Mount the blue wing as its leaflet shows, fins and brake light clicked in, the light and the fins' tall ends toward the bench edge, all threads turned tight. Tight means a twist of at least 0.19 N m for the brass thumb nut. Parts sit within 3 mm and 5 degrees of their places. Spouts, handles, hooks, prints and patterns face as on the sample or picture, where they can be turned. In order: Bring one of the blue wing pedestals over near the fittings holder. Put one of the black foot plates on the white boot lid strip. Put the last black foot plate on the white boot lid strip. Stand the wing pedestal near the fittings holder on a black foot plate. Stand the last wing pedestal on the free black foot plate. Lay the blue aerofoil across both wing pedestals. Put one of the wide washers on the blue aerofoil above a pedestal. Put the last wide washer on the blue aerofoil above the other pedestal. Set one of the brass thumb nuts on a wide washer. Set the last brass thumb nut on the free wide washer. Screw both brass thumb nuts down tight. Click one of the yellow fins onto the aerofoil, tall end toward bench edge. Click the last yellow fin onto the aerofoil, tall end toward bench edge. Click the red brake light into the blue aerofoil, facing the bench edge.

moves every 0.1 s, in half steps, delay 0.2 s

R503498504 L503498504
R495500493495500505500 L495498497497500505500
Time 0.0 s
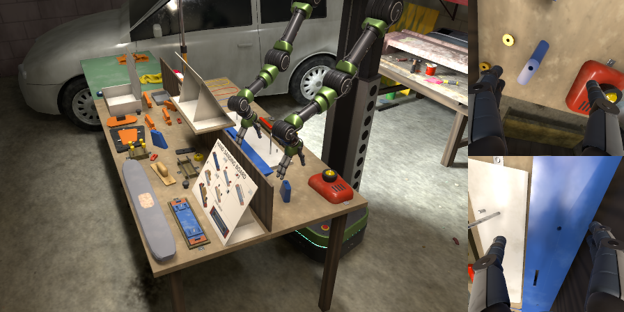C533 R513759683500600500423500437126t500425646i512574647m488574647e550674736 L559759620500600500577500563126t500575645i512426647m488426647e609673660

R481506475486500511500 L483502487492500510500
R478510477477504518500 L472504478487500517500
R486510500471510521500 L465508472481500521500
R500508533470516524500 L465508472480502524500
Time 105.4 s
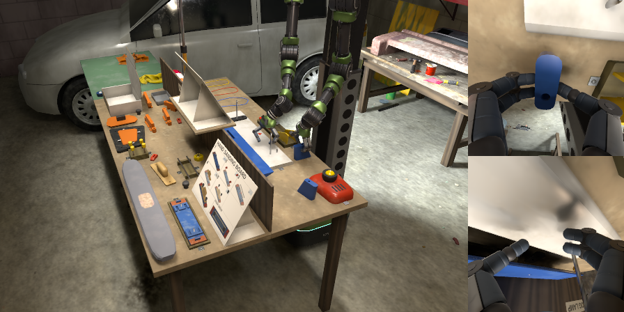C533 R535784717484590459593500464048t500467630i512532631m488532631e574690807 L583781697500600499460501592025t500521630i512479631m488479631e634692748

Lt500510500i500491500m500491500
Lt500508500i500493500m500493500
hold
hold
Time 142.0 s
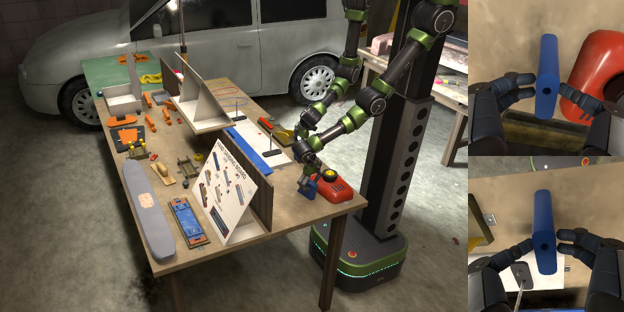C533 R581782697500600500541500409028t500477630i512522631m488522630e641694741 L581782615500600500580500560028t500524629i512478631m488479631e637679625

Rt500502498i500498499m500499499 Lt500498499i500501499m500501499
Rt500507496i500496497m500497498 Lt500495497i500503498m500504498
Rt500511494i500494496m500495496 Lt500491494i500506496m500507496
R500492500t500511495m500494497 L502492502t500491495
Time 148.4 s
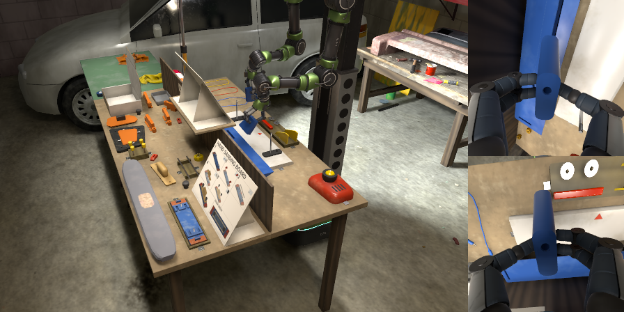C533 R521745804500600497540497409022t500480629i512519630m488519630e588692850 L516748710452588495578545544022t500521629i512482631m488482630e611694732

R407478502501500496500 L520490488485548505500
R378490464 L518492489482548503500
R372494451 L517490491482548501500
R389496454 L517490493479548498500
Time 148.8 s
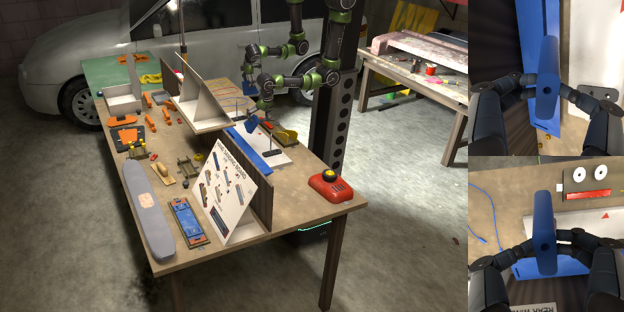C533 R513740812503600497540496409022t500480629i512519630m488519630e591692848 L520747709449586503584550518022t500521629i512482631m488482630e614694733

R415496464 L519488495479546494500
R450496480500500502500 L522486496479546494500
R478496490 L524488496478544492500
L521488494478544490500
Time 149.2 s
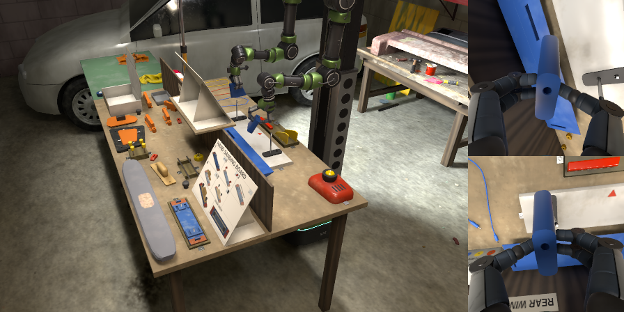C533 R495740805504600497540496409022t500480629i512519630m488519630e575694836 L522746708451587506586549490022t500521629i512482631m488482630e616694734

L519488493478544488500
L517488493479544483500
L515488493479546481500
L515488495480546479500
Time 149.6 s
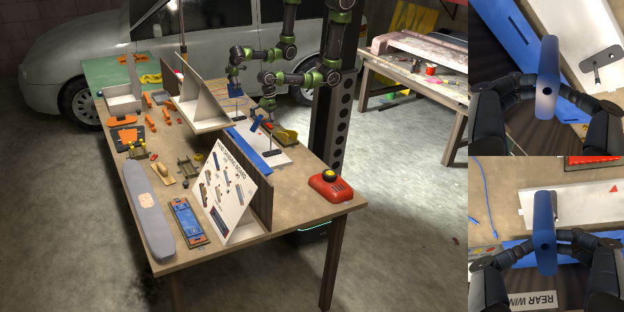C533 R494740804503600498540497409022t500480629i512519630m488519630e572694835 L525744707458590507583542463022t500521629i512482631m488482630e616694734

L517488495480546479500
L519488495484546476500
L519488495485546474500
L517488493487546472500
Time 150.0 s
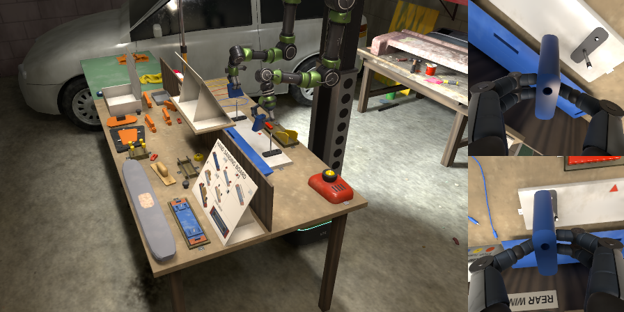C533 R494740804503600498540497409022t500480629i512519630m488519630e572694835 L527743706470595506574527439022t500521629i512482631m488482630e615694734

L515488493487546472500
L515490493491546473500
L515490495493544473500
L513490496496536476500
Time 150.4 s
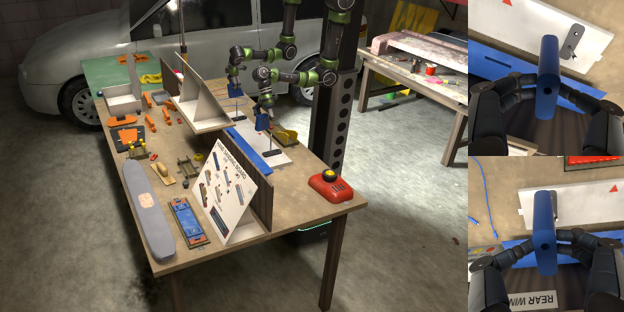C533 R494740804503600498540497409022t500480629i512519630m488519630e572694835 L530741704486599505559512420022t500521629i512482631m488482630e612694734

L512492498497528482500
L508494499
L506496499499508494500
hold
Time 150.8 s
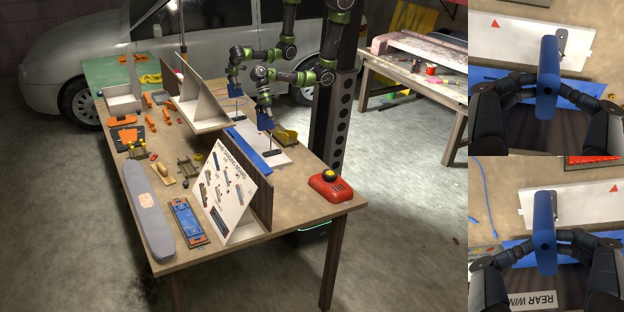C533 R494740804503600498540497409022t500480629i512519630m488519630e572694835 L532740704500600504543504410022t500521629i512482631m488482630e610694733

hold
hold
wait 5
R509500484500500502500 L513498494
R517504469503500504500 L524500486498500500500
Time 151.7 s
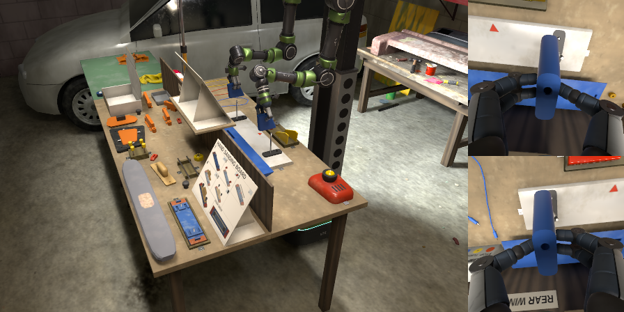C533 R494740804503600498540497409022t500480629i512519630m488519630e572694835 L533740703502600503541503409022t500521629i512482631m488482630e609694733

R520510462 L535502478
R518514464503500504500 L540502475i500508495m500506498
R512512478 L535508480498500500500
L528512485
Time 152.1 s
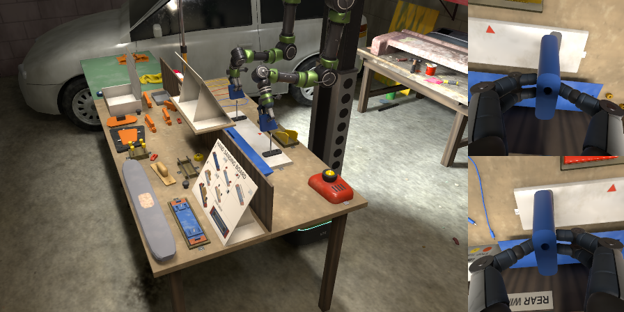C533 R496742800501600499540498409022t500480629i512519630m488519630e572694834 L536741701501600503541502409022t500521629i512482631m488482630e612694734

L515512493
hold
hold
hold
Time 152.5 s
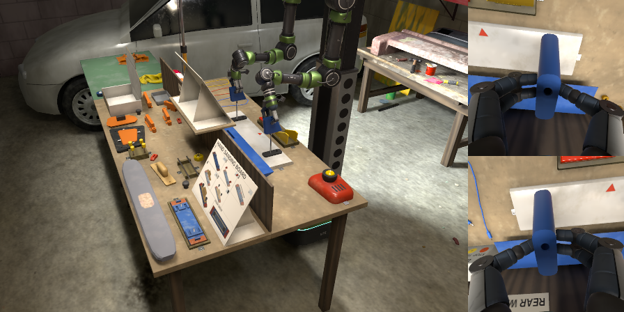C533 R497743797501600499540499409022t500480629i512519630m488519630e572694834 L540743699501600502541502409022t500521629i512482630m488482631e616694734

hold
R502500502 L502496500498500500500
R502504502 L502498500
R502506502 L502498500496500503500
R502508500 L502502502
R502510500 L502504502
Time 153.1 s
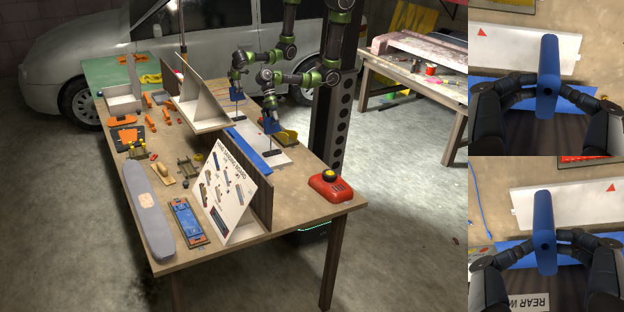C533 R496743797501600499540499409022t500480629i512519630m488519630e572694834 L540743698501600502541501409022t500521629i512482630m488482631e616694734

R502510500 L502506502
R502510502 L502508502
R502510502 L500510502
R502508502 L500510500
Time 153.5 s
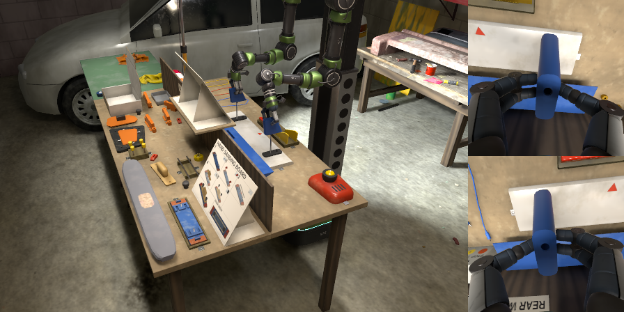C533 R496745797501600499540499408022t500480629i512519630m488519630e572694834 L540744698500600500541500409022t500521629i512482630m488482631e617694734

L502510500
L502508500
hold
hold
